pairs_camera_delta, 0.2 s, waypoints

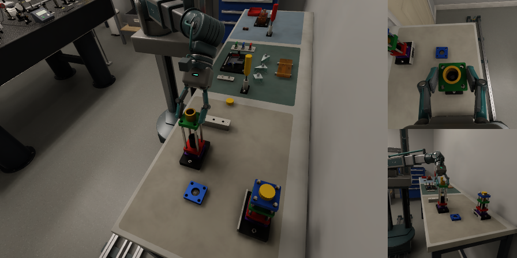R -10 -35 550, -19 97 13, -93 -22 30, 55. Camera 572, -8 -66 -75

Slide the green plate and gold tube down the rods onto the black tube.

position x=+0 y=+5 z=+4 grip=-9
